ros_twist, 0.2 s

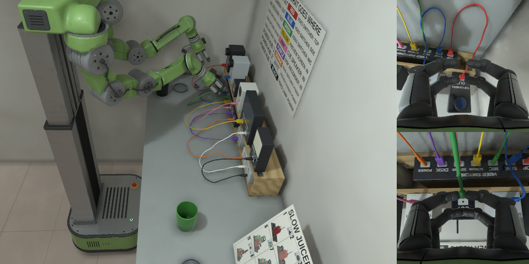R 642 175 155, 80 0 -60, 0 100 0, 6, tips 18 -11 131, 18 11 130, -18 6 130, -18 -6 130. L 559 396 189, 46 10 -88, -21 98 0, 11, tips 18 13 130, 18 -13 130, -18 -13 131, -18 13 131. Base. Camera 316 -1140 1070, 12 73 -68, 99 -8 9

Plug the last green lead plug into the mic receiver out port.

right_twist: {linear: {x: 0.024, y: 0.002, z: 0.013}, angular: {x: 0.02, y: 0.04, z: 0.00}}
right_gripper: {position: 0.000}
right_thumb: {thumb_x: 0.000, thumb_y: 0.005, thumb_z: -0.005}
right_index: {index_x: -0.002, index_y: -0.010, index_z: -0.007}
right_middle: {middle_x: 0.000, middle_y: -0.010, middle_z: -0.014}
right_ring: {ring_x: 0.000, ring_y: 0.010, ring_z: -0.012}
left_twist: {linear: {x: 0.000, y: 0.000, z: 0.000}, angular: {x: 0.00, y: 0.00, z: 0.00}}
left_gripper: {position: 0.010}
left_thumb: {thumb_x: 0.000, thumb_y: 0.000, thumb_z: 0.000}
left_index: {index_x: 0.000, index_y: 0.000, index_z: 0.000}
left_middle: {middle_x: 0.000, middle_y: 0.000, middle_z: 0.000}
left_ring: {ring_x: 0.000, ring_y: 0.000, ring_z: 0.000}
cmd_vel: {linear: {x: 0.000, y: 0.000}, angular: {z: 0.00}}
